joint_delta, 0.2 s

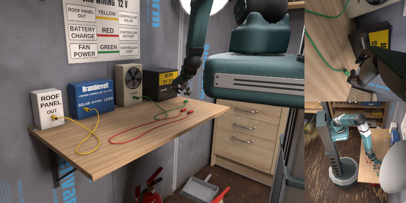R joints 51 53 114 -33 -47, 397 -443 52, -16 -51 -85, 96 -27 -2, 13, tips 17 27 106, 17 67 107, 7 43 74. Torso joints 786. Base. Camera 32 614 322, 44 -85 -27, -89 -46 1

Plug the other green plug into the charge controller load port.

R521520493467549499t500500500i499500500m500500500
